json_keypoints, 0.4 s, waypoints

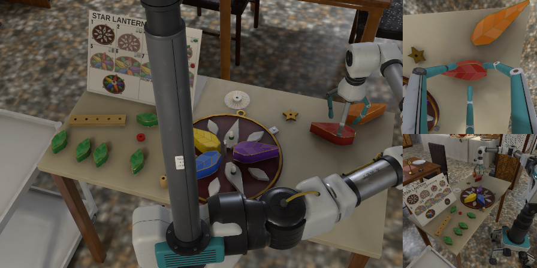R 533 -533 72, 0 1 -100, -84 -55 0, 74, tips 0 -43 199, 38 21 200, -37 22 199. Base. Camera -444 -27 1304, 63 -3 -78, -9 -99 -4
{"arm": {"points": [533.1, -534.1, 192.0, 571.7, -507.6, 72.0, 493.5, -559.0, 72.0], "thumb": [0.0, -43.4, 199.5], "index": [37.5, 21.4, 199.8], "middle": [-37.1, 21.6, 199.2]}, "base": [0.0, 0.0, 0.000]}

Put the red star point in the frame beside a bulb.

{"arm": {"points": [532.7, -534.4, 161.4, 571.9, -508.3, 41.4, 493.1, -560.0, 41.4], "thumb": [0.0, -43.8, 199.5], "index": [37.9, 21.5, 199.8], "middle": [-37.4, 21.7, 199.3]}, "base": [0.1, 0.0, 0.000]}
